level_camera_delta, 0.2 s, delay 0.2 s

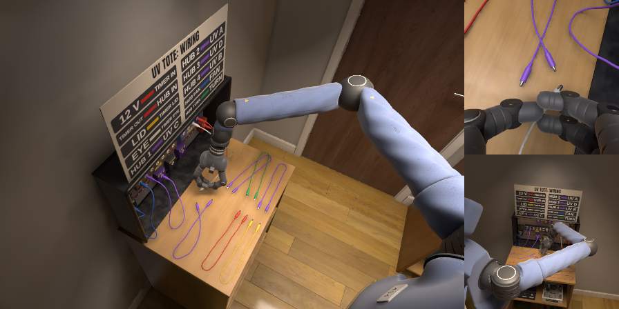R -30 1079 654, -19 93 -32, -97 -11 23, 0, tips 0 -10 158, 15 4 158, -15 6 159. Base. Camera 1132, 5 79 61, 100 -7 0

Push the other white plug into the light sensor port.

R500469502503496509501t500503498i500499500m500497499 B500500500
